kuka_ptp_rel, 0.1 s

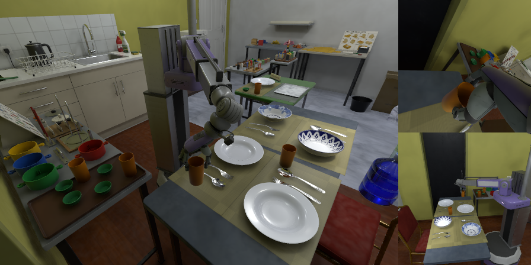R joints 52 82 200 -37 -88 100, 382 -601 144, -1 0 -100, -85 -53 1, 50, tips 15 13 122, 24 78 123, 6 78 123, -8 29 64, -17 31 56. Torso joints 693. Base. Camera 647 -1054 609, -41 74 -53, 89 46 -3

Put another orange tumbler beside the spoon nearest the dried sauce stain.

PTP_REL {A1 -1.10, A2 -0.99, A3 8.1, A4 0.13, A5 0.15, A6 1.46}
GRIP(35.2)
